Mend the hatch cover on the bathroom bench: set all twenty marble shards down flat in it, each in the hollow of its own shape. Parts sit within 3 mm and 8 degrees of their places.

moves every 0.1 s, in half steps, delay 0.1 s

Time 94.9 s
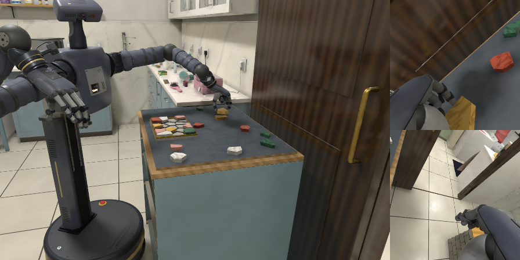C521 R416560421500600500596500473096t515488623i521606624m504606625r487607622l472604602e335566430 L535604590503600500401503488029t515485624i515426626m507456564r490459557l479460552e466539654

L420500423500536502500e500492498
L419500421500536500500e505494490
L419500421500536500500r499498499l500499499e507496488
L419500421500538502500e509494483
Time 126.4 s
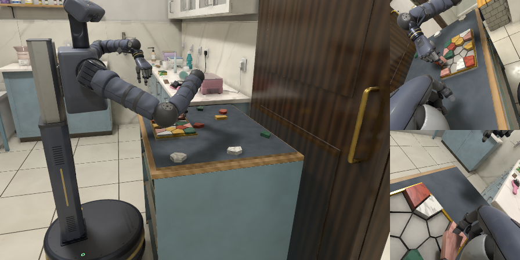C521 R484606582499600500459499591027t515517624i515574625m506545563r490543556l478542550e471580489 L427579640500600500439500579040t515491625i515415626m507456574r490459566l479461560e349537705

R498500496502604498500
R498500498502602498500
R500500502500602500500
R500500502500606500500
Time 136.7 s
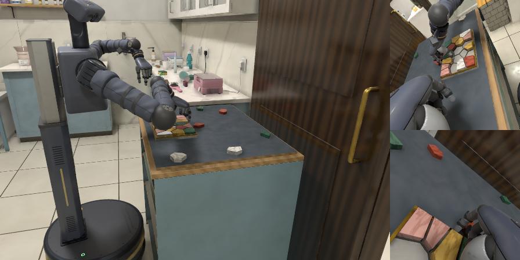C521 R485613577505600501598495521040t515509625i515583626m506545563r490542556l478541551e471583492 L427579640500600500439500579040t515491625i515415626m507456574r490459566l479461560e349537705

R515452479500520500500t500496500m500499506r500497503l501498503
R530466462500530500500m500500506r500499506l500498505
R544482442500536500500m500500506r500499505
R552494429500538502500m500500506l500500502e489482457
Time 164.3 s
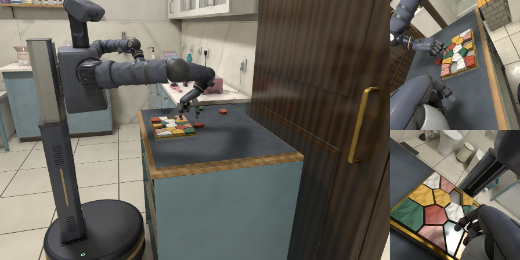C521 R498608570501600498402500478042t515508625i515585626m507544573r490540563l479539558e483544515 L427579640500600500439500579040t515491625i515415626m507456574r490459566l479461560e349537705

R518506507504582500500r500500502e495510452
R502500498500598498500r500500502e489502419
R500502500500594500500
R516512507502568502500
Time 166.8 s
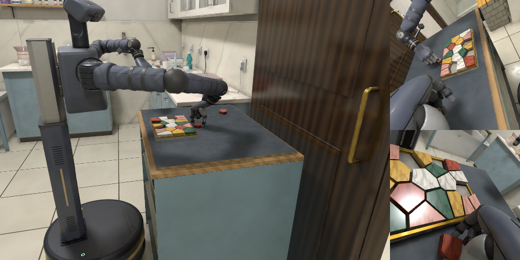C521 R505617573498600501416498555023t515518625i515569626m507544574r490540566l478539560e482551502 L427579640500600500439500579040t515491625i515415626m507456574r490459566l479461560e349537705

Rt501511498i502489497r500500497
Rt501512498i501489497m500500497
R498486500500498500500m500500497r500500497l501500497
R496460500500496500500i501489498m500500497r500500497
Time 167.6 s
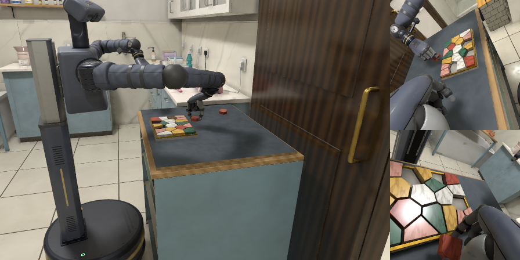C521 R499607572498600501411498546021t515519624i516568626m507544567r490540560l479539554e481546501 L427579640500600500439500579040t515491625i515415626m507456574r490459566l479461560e349537705

R406482496500476500500
R398492494500476502500m500501498l500501499e493488480
R394498496500476502500
R394500496498476502500m500501498r499501499l500501499
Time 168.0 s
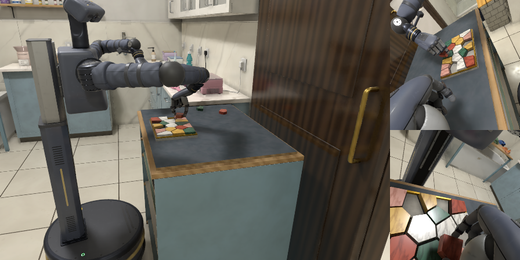C521 R479604572498600501405498530021t515519624i515567625m507544564r490541557l479540552e480543496 L427579640500600500439500579040t515491625i515415626m507456574r490459566l479461560e349537705

R400504496500476500500
R412510497500476500500e502498504
R428520496500476502500r500501499l500501499e505502516
R448528497500476502500e507508518
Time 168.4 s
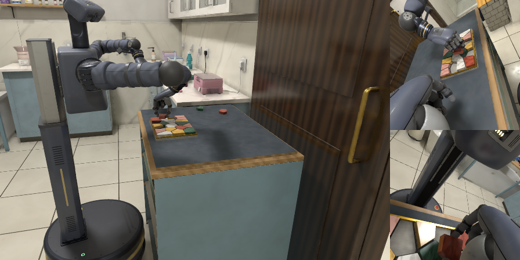C521 R459606571499600500401499512022t515519624i515567625m507545562r490541557l478540552e479543495 L427579640500600500439500579040t515491625i515415626m507456574r490459566l479461560e349537705

R468524500500482502500
R486512499
hold
hold
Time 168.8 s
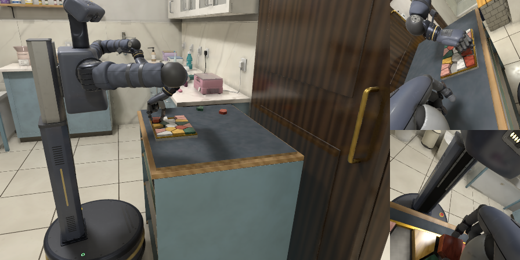C521 R453610571498600500400498502022t515519624i515567625m507545562r490542556l478541551e481544499 L427579640500600500439500579040t515491625i515415626m507456574r490459566l479461560e349537705

R500498500
R496502500502500494500
R492510498507500482500
R490516495509500477500
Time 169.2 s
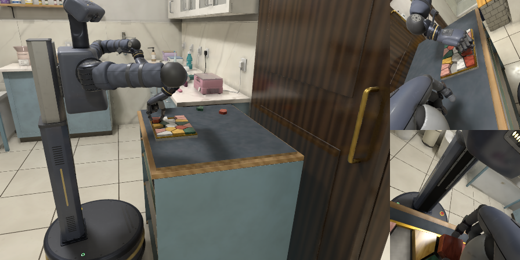C521 R452610571501600501400501502022t515519624i515567625m507545562r490542556l478541551e480544498 L427579640500600500439500579040t515491625i515415626m507456574r490459566l479461560e349537705

R492514496507498476500
R496510498505498482500
R498506500505500490500
hold
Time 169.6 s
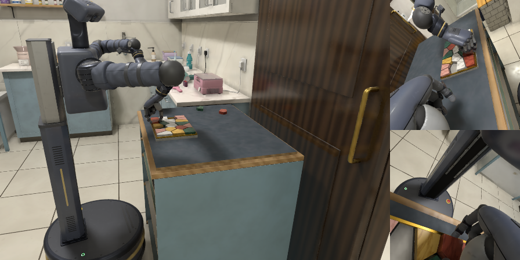C521 R452612570516598506401516502022t515519624i515567625m507545562r490542556l478541551e480542496 L427579640500600500439500579040t515491625i515415626m507456574r490459566l479461560e349537705

hold
hold
R502504500t500506499i501494499
Rt500499500i500499500
R504506500t500498500i500502500
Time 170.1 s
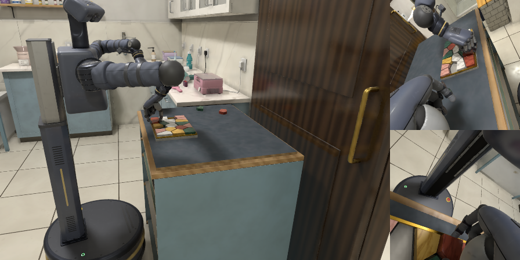C521 R452613570517598507401517502022t515519624i515568625m507545562r490542556l478541551e479542495 L427579640500600500439500579040t515491625i515415626m507456574r490459566l479461560e349537705

R504500500498500502500t500497500i500503500
R508476502493504514500t500496500i500503500e502494508
R512454509491510523500t500492500i500510500m500499503r500499502l500499501e502490508
R527454520493518524500t500487500i500517500m500499506r500497503l501498505e502492506
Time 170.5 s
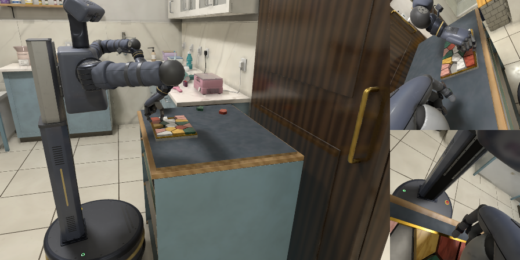C521 R452609571511599503401511504027t515516624i515571626m507545562r490542556l478541551e480542496 L427579640500600500439500579040t515491625i515415626m507456574r490459566l479461560e349537705

R536472526495530520500t500491500r500499506e502502506
R529488520499562510500t500495500m499500506r500499504e490502469
R512498507500594502500m499500506r500500503e472492424
R500500498500610500500m500500505r500500502l500500502e461488408
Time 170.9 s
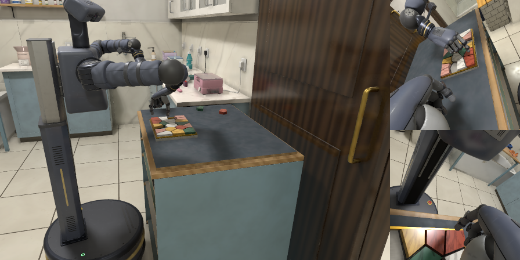C521 R458604575500600499407501537045t515506624i515587626m506544569r490540561l479539556e479541495 L427579640500600500439500579040t515491625i515415626m507456574r490459566l479461560e349537705

R502498500502608500500t500501500r500500502
R529498522506580496500m500500502r500500502
R561500546506548492500r500500502l500500502e502482506
R581500559505534490500r500500502
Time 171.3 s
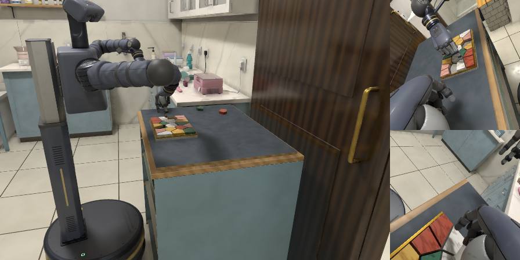C521 R462604577502600501450500587044t515506624i515587626m506544574r490540564l478539557e472539480 L426579639500600500439500579040t515491625i515415626m507456574r490459566l479461560e349537705

R586500563505530490500r500500502
R584500561505530488500l501500501
R584500561505530488500e519484553
R584500561505530488500e517478557
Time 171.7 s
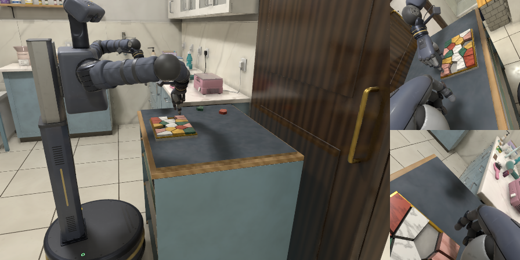C521 R483604592511599503474500596044t515506624i515587626m506544574r490540566l479539559e477535492 L427579640500600500439500579040t515491625i515415626m507456574r490459566l479461560e349537705

R584500563503530488500e516482565
R584502565503530486500e514482569
R586500563503530486500e512482575
R586500563501530486500
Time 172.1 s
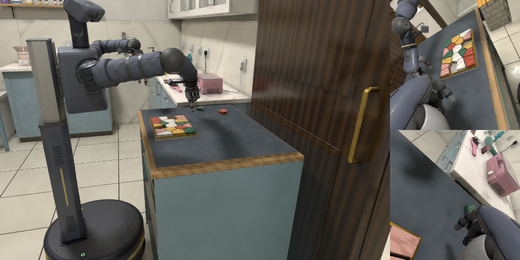C521 R499604604518598502493499600044t515506624i515587626m506544574r490540566l479539559e480532503 L427579640500600500439500579040t515491625i515415626m507456574r490459566l479461560e349537705

R586500563501532486500
R584502563499532488500
R586502565499530488500e498500592
R586510565499530486500
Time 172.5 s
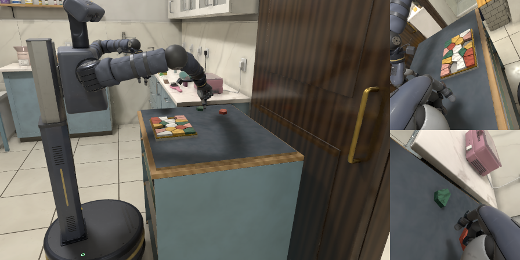C521 R518604617526597496516499599044t515506624i515587626m506544574r490540566l479539559e482531520 L427579640500600500439500579040t515491625i515415626m507456574r490459566l479461560e349537705

R584518563497532486500
R577524559497532488500
R567524552497530488500e483550591
R552530539497528488500e481554577
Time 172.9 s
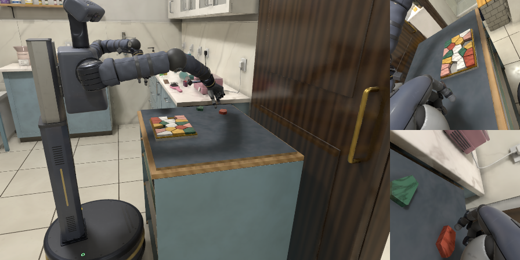C521 R535608629532594488537499593044t515506624i515587626m506544574r490540566l479539559e480536541 L427579640500600500439500579040t515491625i515415626m507456574r490459566l479461560e349537705

R535532526495526488500e482554563
R517520515496518492500
hold
R502502498
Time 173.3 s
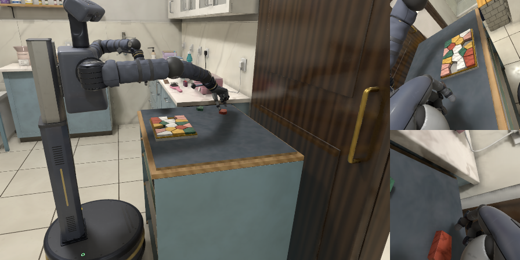C521 R542612634536591481551498586044t515506624i515587626m506544574r490540566l479539559e477546554 L427579640500600500439500579040t515491625i515415626m507456574r490459566l479461560e349537705

hold
R500504498t500504500i500497500
R498518498t500505500i500496500
R498530498500498500500t500505500i500496500
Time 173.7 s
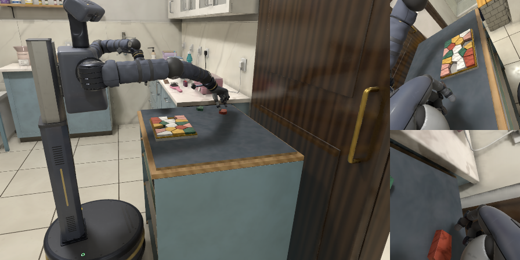C521 R542613634536591480551498586042t515508624i515586626m506544574r490540566l479539559e477546554 L427579640500600500439500579040t515491625i515415626m507456574r490459566l479461560e349537705

R500526498t500504500i500496500
R500514500t500504500i500496500
Ri500495500
Rt500504500i500495500
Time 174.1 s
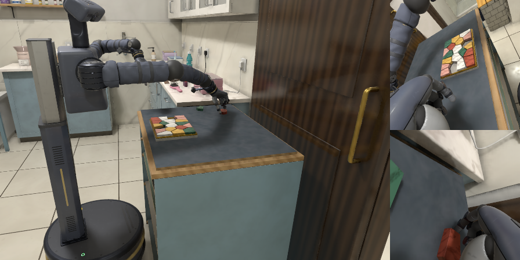C521 R542618633536591481550498586034t515513624i515581626m506544574r490540566l479539559e477549554 L427579640500600500439500579040t515491625i515415626m507456574r490459566l479461560e349537705

Rt500499500i500499500
Rt501505500i501495500m500500499r500500499l500500499
Rt501509499i501491499m500500497r500500497l500500497
Rt501512499i501489499
Rm500500497r500500497
R500496500t500513498i501488498m500500497r500500497l501501498
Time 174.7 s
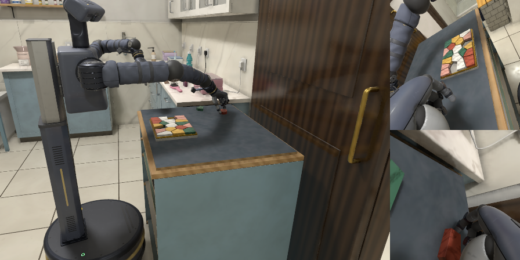C521 R542618633536591481550498586032t515514624i515579626m506544572r490540563l479539557e477549554 L427579640500600500439500579040t515491625i515415626m507456574r490459566l479461560e349537705

R498474498500498500500m500500497l501501498
R492450496500496500500i501487498m500500497r500500497l501501498
R477442485500492500500t500512499m500500497r500500497l500500498
R458452471500486500500
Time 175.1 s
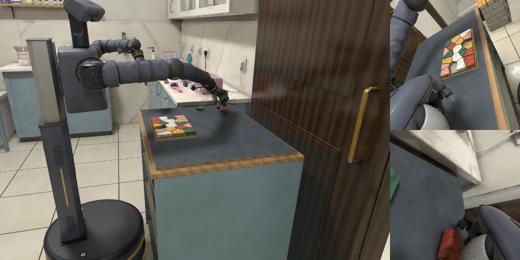C521 R541611633536591481548498587031t515515624i515578625m506544568r490540560l479540555e478543550 L427579640500600500439500579040t515491625i515415626m507456574r490459566l479461560e349537705

R438464458500484500500m500500497r500501497l500500498
R427476450500484502500e517464413
R417486445500484502500m500500497l500501498e513474415
R413494443500484500500e507476418
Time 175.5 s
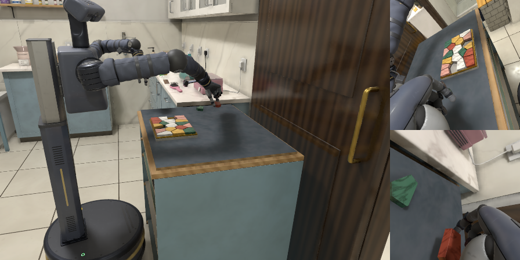C521 R530605626538591485539498592032t515514624i515578625m506544565r490541557l479540552e481536537 L427579640500600500439500579040t515491625i515415626m507456574r490459566l479461560e349537705

R409500442500484500500m500501498r499501499e503478424
R409502442500484502500
R409502442498484502500
R411500443498484502500r500502499l500501500
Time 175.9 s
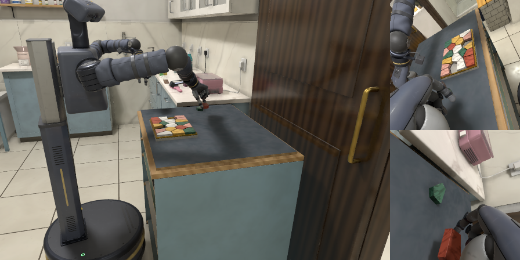C521 R511604614540591491528498596032t515514624i515578625m506545563r490541556l478541551e482532520 L427579640500600500439500579040t515491625i515415626m507456574r490459566l479461560e349537705

R411500443500486502500e491490441
R411500443500484502500
R411502441498484500500
R413502443498484500500
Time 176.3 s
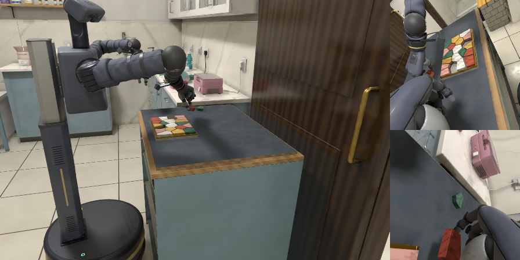C521 R492604602541591495517498599032t515514624i515578625m506545563r490543556l478542551e480531506 L427579640500600500439500579040t515491625i515415626m507456574r490459566l479461560e349537705

R419508449500484502500
R431516456500484502500e492512459
R448526465498486502500e496514474
R465528476498488500500e497518484
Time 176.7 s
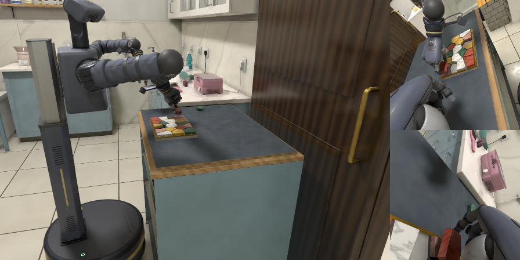C521 R473606591541591500504498600032t515514624i515578625m506545563r490543556l478542551e478534495 L427579640500600500439500579040t515491625i515415626m507456574r490459566l479461560e349537705

R481520489500492500500e498514492
hold
R498500500
hold
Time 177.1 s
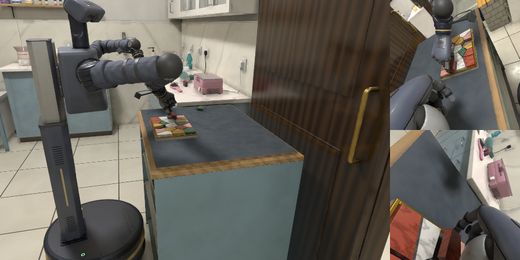C521 R470610589541591502499498600032t515514624i515578625m506545563r490543556l478542551e478536493 L427579640500600500439500579040t515491625i515415626m507456574r490459566l479461560e349537705

R500502500498500500500
R500506500490498497500
R498512502482498493500
R496514504481498491500
R498512504483500491500
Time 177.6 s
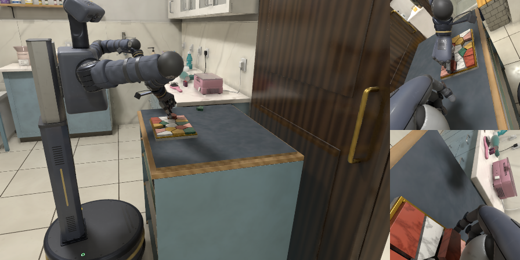C521 R470611589543590497498505600032t515514624i515578625m506545563r490543556l478542551e479534498 L427579640500600500439500579040t515491625i515415626m507456574r490459566l479461560e349537705

R498508500
R500504498496500498500
hold
hold
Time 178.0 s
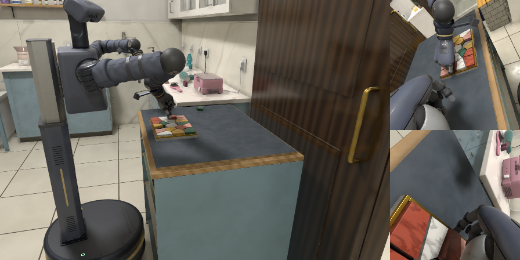C521 R469612589547588489498513599032t514514624i515578625m506545563r490543556l478542551e480533504 L427579640500600500439500579040t515491625i515415626m507456574r490459566l479461560e349537705

hold
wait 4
R500502500t502513499i501488499
hold
hold
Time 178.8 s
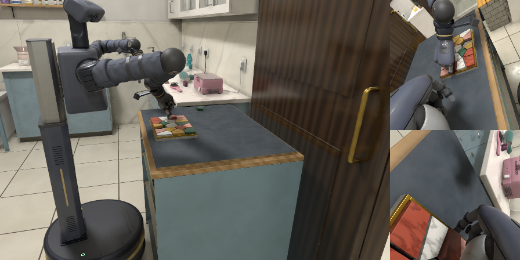C521 R470612589547588489498513599032t514514624i515578625m506545563r490543556l478542551e480533504 L427579640500600500439500579040t515491625i515415626m507456574r490459566l479461560e349537705

Rt502512499i501489499
R500504500t501506499i501495499
Rt500499500i501500500
Rt500498500i500502500
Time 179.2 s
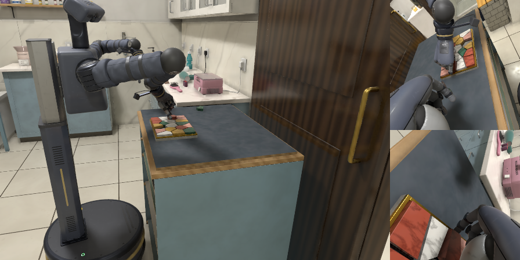C521 R470612589547588489498513599032t515514625i514578625m506545563r490543556l478542551e480533504 L427579640500600500439500579040t515491625i515415626m507456574r490459566l479461560e349537705

R500500500t500498500i500503500
R502478502500502502500t500497500i500505500
R506454506502504504500t500493500i500510500m500499503r500498502l500499502
R517454521504506508500m500499506r500499504
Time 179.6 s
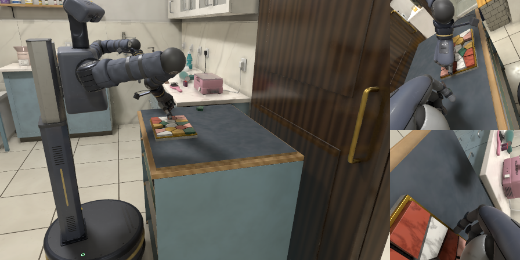C521 R470611589546588489499513599037t514511625i514581625m506545563r490543556l478542551e480532504 L427579640500600500439500579040t515491625i515415626m507456574r490459566l479461560e349537705

R528470540503510514500m500500507r500498507l501498505e497474518
R543486559505512516500i501502500m500500506r500499506l501499503e502486540
R552496573505514516500m500500506r500500504
R555500579507514516500r500500502l501499503
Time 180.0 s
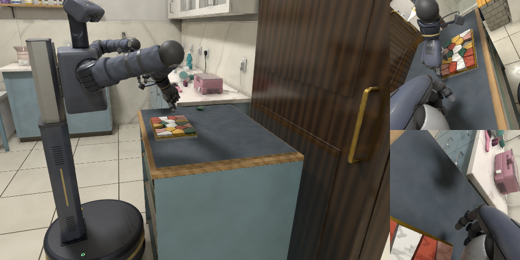C521 R477604598536592489506510599047t515505625i515589625m506544570r490541563l479540556e480527510 L427579640500600500439500579040t515491625i515415626m507456574r490459566l479461560e349537705

R559498584507512514500r500500502
R559498584507512514500r500500502
R559498584507512514500r500500502l500500502e504516564
R559500584509512515500e502520566
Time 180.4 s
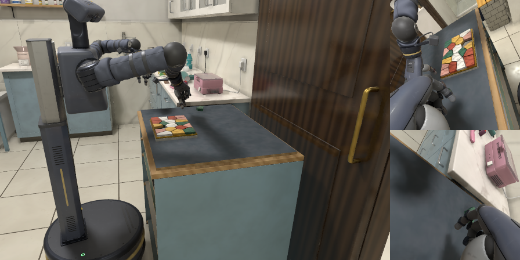C521 R487604614526596489513507599047t515505625i515589625m506544574r490541565l479539558e481529520 L427579640500600500439500579040t515491625i515415626m507456574r490459566l479461560e349537705

R561500584509512515500r500499501e500528568
R561510584509512515500
R559516582509512513500
R554522573509512513500
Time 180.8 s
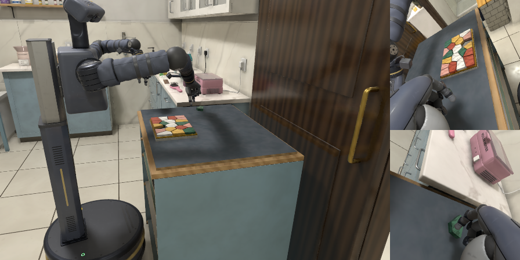C521 R500605632514599493521504598047t515505625i515589625m506544574r490540566l479539560e481535535 L427579640500600500439500579040t515491625i515415626m507456574r490459566l479461560e349537705

R548524565509510513500
R537530548509510513500
R526530532509510511500
R513520515
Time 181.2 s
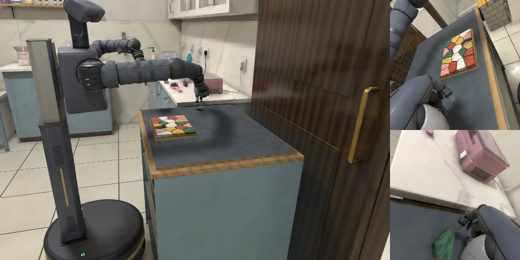C521 R509610646503600499529500596047t515505625i515589625m506544574r490540566l479539560e479547548 L427579640500600500439500579040t515491625i515415626m507456574r490459566l479461560e349537705

hold
hold
R500500498500502500500
hold
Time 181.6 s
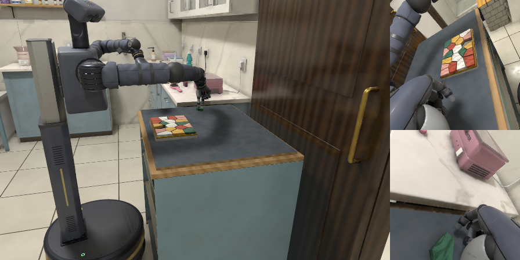C521 R511612648501600501531498595047t515505625i515589625m506544574r490540566l479539560e478550550 L427579640500600500439500579040t515491625i515415626m507456574r490459566l479461560e349537705

R500500500500500500500
R500500500
hold
R500502500t501503500i500495500
R500516500
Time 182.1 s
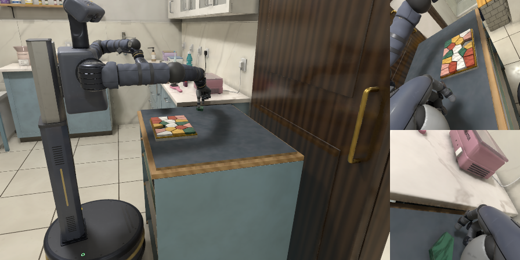C521 R511612648501600501532498595047t515505625i515589625m506544574r490540566l479539560e478550550 L427579640500600500439500579040t515491625i515415626m507456574r490459566l479461560e349537705

R498530498t501504500i500495500e500512504
R498528498t500504500i500495500e498506500
R500514500i500495500
Rt500503500i500495500
